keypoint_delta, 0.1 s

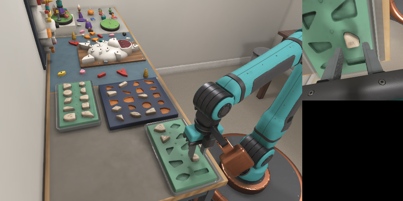R 189 601 469, 0 100 0, 94 0 33, 35. Base. Camera 673, 4 64 77, 100 -6 0

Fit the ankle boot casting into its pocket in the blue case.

R500504500 B500500500
